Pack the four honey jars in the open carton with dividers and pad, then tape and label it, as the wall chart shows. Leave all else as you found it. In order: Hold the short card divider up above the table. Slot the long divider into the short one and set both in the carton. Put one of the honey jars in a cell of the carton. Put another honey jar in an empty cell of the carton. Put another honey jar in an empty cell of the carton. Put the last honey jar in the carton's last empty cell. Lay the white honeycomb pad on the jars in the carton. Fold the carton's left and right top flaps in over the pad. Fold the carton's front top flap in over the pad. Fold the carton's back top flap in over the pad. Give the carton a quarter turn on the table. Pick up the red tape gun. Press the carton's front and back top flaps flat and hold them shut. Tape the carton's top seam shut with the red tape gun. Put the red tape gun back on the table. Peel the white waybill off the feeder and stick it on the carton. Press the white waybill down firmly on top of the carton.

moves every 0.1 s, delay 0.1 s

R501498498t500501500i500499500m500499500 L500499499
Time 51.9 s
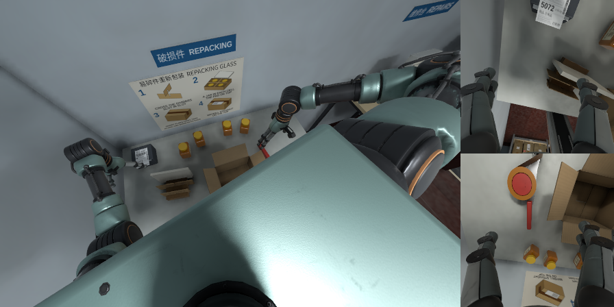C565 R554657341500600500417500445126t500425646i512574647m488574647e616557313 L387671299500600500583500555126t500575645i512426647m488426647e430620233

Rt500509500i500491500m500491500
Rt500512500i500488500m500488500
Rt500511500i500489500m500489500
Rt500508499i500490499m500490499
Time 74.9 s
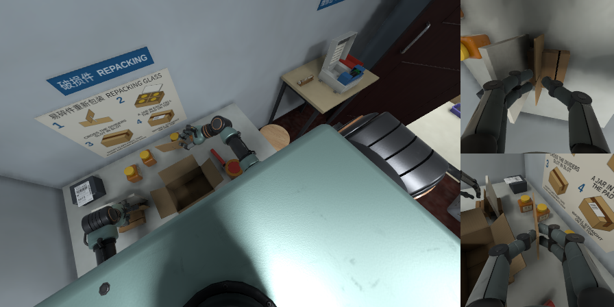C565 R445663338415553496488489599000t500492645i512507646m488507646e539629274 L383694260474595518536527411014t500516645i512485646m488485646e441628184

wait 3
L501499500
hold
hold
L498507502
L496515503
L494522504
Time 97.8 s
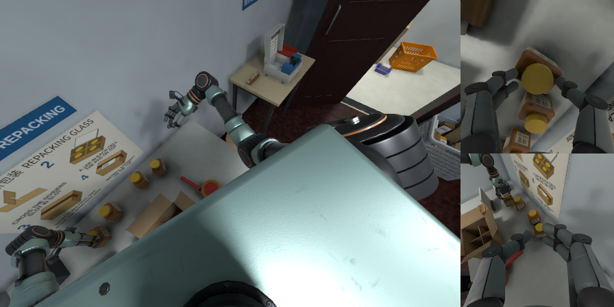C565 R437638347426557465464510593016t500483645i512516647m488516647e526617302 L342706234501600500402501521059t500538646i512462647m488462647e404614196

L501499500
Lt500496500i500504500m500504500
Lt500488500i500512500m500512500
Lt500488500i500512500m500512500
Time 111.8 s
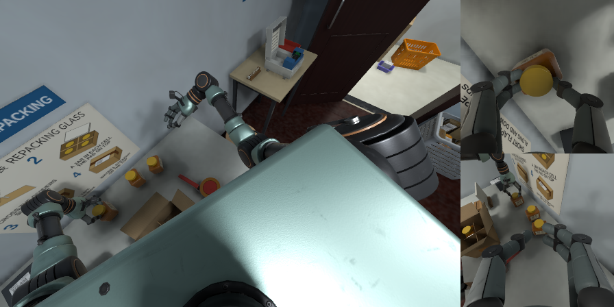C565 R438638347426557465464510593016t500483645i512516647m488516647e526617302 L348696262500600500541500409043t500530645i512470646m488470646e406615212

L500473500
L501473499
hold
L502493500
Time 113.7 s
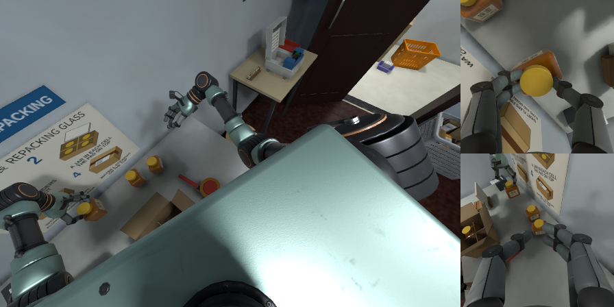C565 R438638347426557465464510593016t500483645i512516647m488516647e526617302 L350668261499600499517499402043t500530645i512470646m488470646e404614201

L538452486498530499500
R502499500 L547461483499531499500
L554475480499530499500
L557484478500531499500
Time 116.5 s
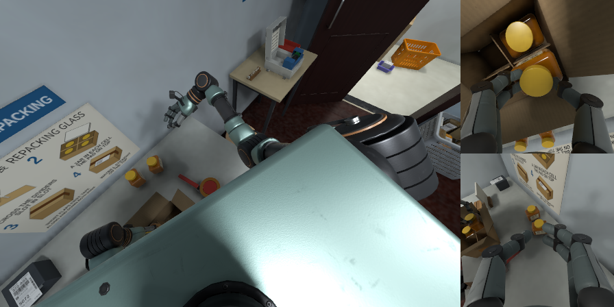C565 R437638348426557465464510593016t500483645i512516647m488516647e525617303 L420683237501600499408500460043t500530645i512470646m488470646e458623168

L501523500
L501514500
L501507500
L501504499t500482495i500515497m500515497
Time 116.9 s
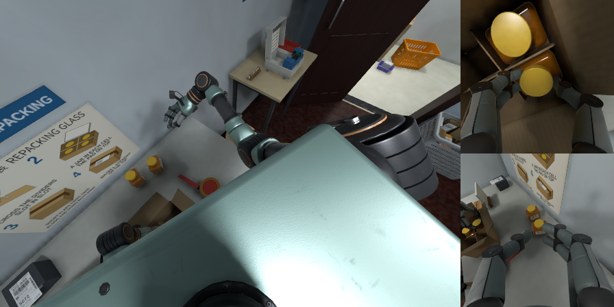C565 R437638348426557465464510593016t500483645i512516647m488516647e525617303 L419693237501600499408500460043t500530645i512470646m488470646e460624169

Lt500494499i500505499m500505499
Lt500501500i500499500m500499500
Lt500502500i500498500m500498500
Lt500503500i500497500m500497500
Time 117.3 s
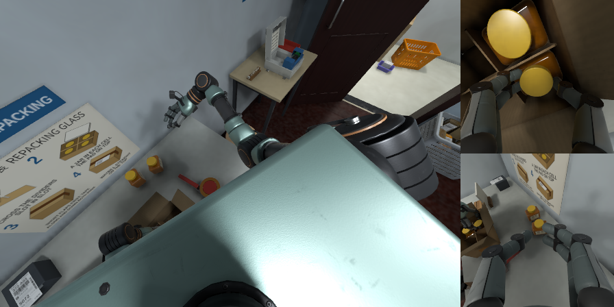C565 R437638348425557465464510593016t500483645i512516647m488516647e525617303 L419694237501600499408500460048t500533645i512467647m488468647e460624170

Lt500503500i500496500m500496500
Lt500503500i500497500
hold
Lt500502500
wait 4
L500500499
hold
hold
R510504504502500498500 L500494499
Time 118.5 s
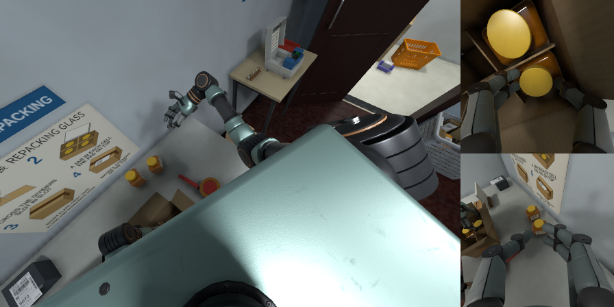C565 R437638348425557465464510593016t500483645i512516647m488516647e525617303 L419694237500600499408500460054t500536645i512465646m488465647e459624169

R522510509504500496500t500496500i500504500m500504500 L500486499
R537517516507500493500t500488500i500512500m500512500 L500475500
R546522521509500491500t500480500i500520500m500520500 L502466500
R552525524511499488500t500479500i500521500m500521500 L504456499500501500500
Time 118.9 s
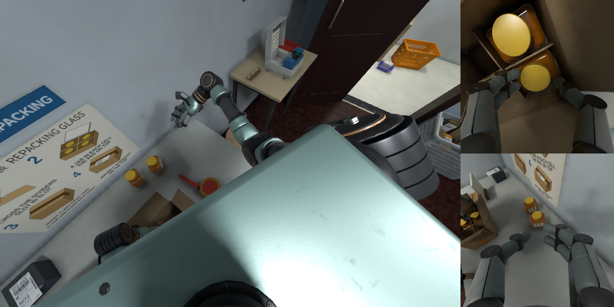C565 R448644353430564469464506593029t500476646i512522647m488522647e533618305 L419687237501600499408500460055t500536645i512465646m488465647e458623168

R553525524512498486500 L506451498500502500500
R551524523512498484500 L508453497500503500500
R550526523512497483500 L509459496
R551526524512496482500 L507469497500502501500
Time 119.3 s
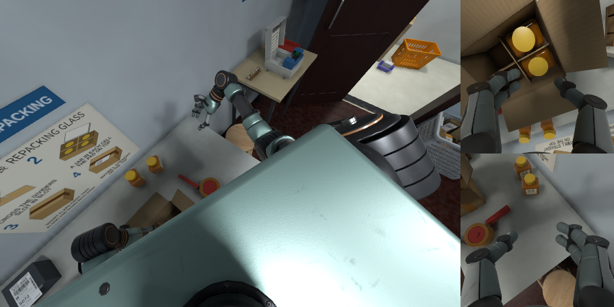C565 R467654362443579479463498593063t500459646i512539647m488539647e540619307 L421670236500600500407500463055t500536645i512465646m488465647e456623166

R551526524511496481500 L505481498
R552526524510495481500 L503490499
R551525524509495482500
R550525524508494482500
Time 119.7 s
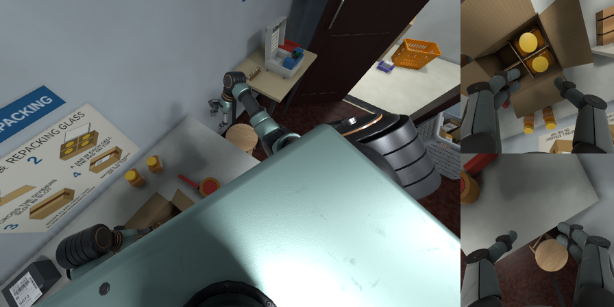C565 R492667375470595491455494589065t500458646i512540647m488540647e547617310 L423661236499600500407499464055t500536645i512465646m488465647e457623167

R550525524507494483500
R548525522505495485500
R544523520504496487500
R533517516503497491500
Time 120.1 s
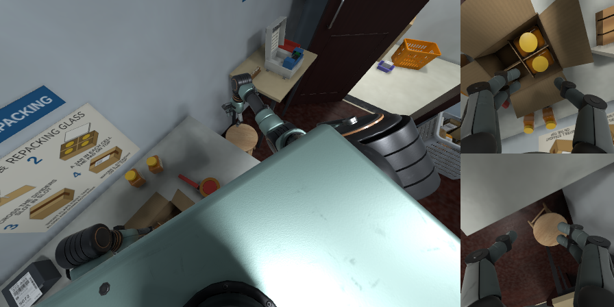C565 R510677384490599497448497585065t500458646i512540647m488540647e549615313 L423661236499600499407499464055t500536645i512465646m488465647e458623167

R523510510502498494500
R511504504
hold
hold
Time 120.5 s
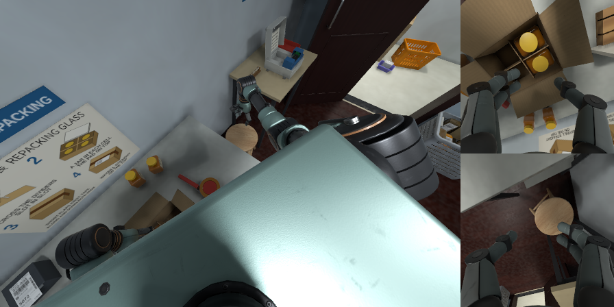C565 R521682389500600499445500583065t500458646i512540647m488540647e550613316 L423661235499600499407499464055t500536645i512465646m488465647e457623167

hold
hold
hold
R499499499
hold
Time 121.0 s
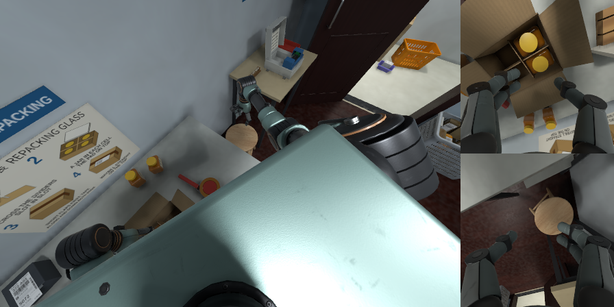C565 R521682389500600500445500583065t500458646i512540647m488540647e550613316 L423661236499600499407499464055t500536645i512465646m488465647e457623167

hold
hold
B500502503
B500507511
B500515523
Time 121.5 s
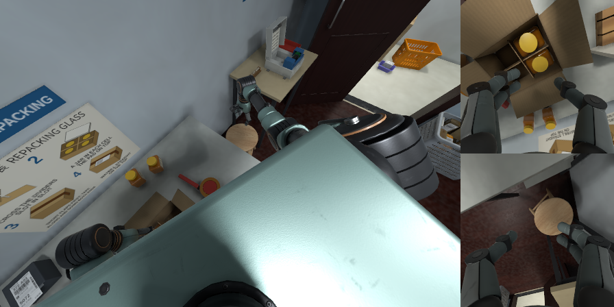C565 R520683389499600499445500583065t500458646i512540647m488540647e549613316 L423661235499600499407499464055t500536645i512465646m488465647e456623166

B499523537
L496501497500500499500 B499530549
B498537559
B498542565
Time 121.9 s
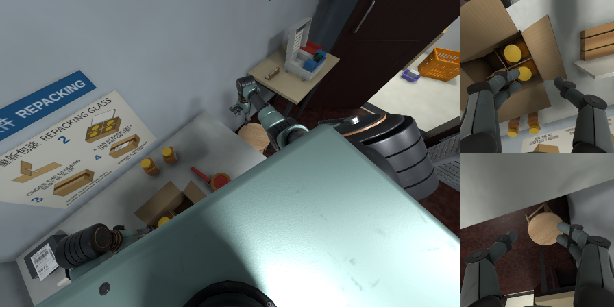C565 R520682389500600499445500583065t500458646i512540647m488540647e549613315 L423661235500600499407499464055t500536645i512465646m488465647e456623166

B497546573
B497548578
R501499498 B496550581
B496549579
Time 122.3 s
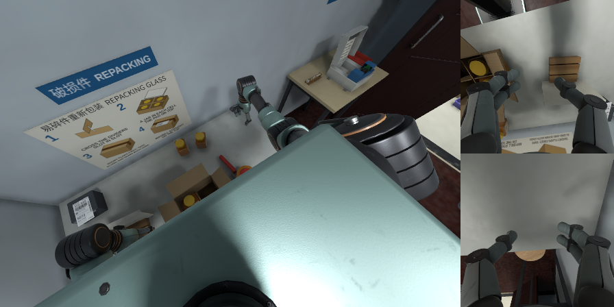C565 R521682389500600499445500583065t500458646i512540647m488540647e550613316 L423661235500600499407500464055t500536645i512465646m488465647e457623167

B496549579
B497544572
B497542568
B498536558
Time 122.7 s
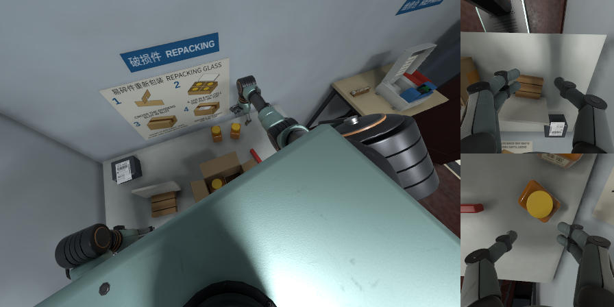C565 R521682389500600500445500583065t500458646i512540647m488540647e551613316 L424661236500600499407500464055t500536645i512465646m488465647e458623167

B499530549
B499524539
B499515525
B500508513
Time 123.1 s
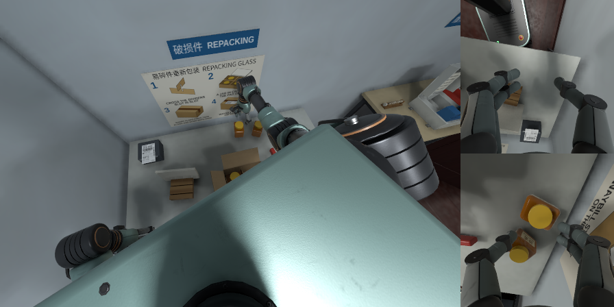C565 R521682389500600500445500583065t500458646i512540647m488540647e551613317 L424661236500600499407500464055t500536645i512465646m488465647e458623167

L503498500
hold
hold
hold
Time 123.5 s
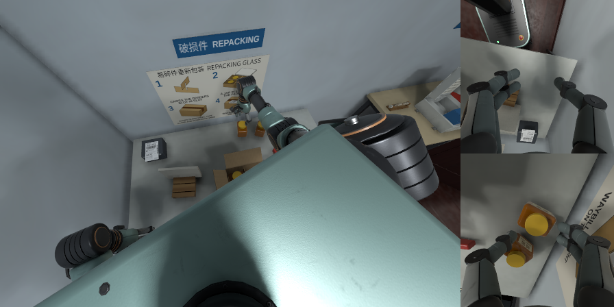C565 R520683389500600500445500583065t500458646i512540647m488540647e549613316 L423661236500600499407499464055t500536645i512465646m488465647e457623167

hold
hold
hold
hold
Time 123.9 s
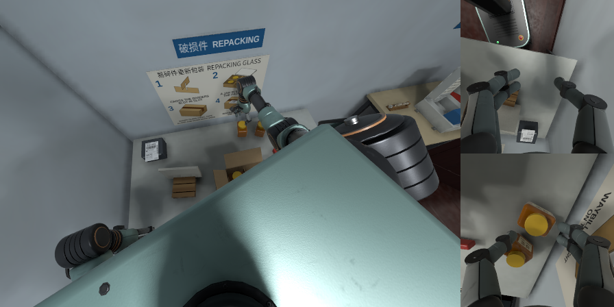C565 R520682389500600500445500583065t500458646i512540647m488540647e550613316 L423661236500600499407500464055t500536645i512465646m488465647e457623167

R502505499
R502512499
R501518499
R501521499t500501500i500499500m500499500
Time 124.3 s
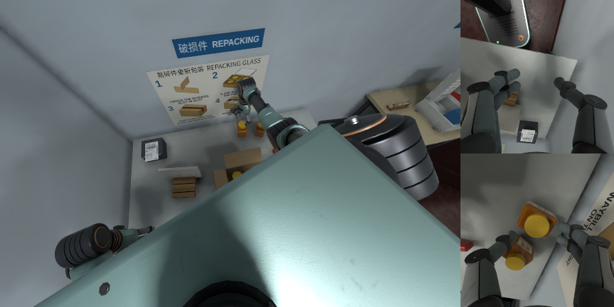C565 R521686389500600499445500583065t500458646i512540647m488540647e549613316 L423661236500600499407499464055t500536645i512465646m488465647e457623167

R501521499t500504500i500497500m500497500
R501518499t500502500i500498500m500498500
R500511499501500500500t500504499i500497499m500497499
R501506498t500500499i500499500m500500499
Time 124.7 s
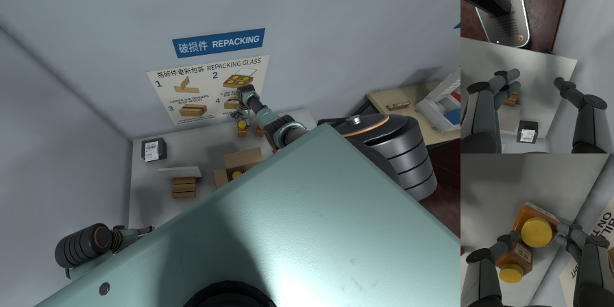C565 R521695389500600500445500583060t500461645i512538647m488538647e546612318 L423661236500600499407499464055t500536645i512465646m488465647e457623167

R501503498t500499500
Ri500501500m500501500
hold
R500498500t500504500i500496500m500496500
Rt500512500i500488500m500488500
